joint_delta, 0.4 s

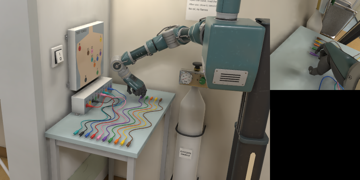R joints 63 62 -92 67 -98 97 25, 396 -514 22, 1 -35 -94, -98 19 -8, 37, tips 16 11 122, 16 83 122, 6 44 73, -10 40 65, -21 39 59. Torso joints 751. Base. Camera 222 1074 656, 11 -93 -36, -99 -13 4

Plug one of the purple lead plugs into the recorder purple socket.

R497494499489499495495502t499498495i499501493m500500500r500500501l500499501 B500500500
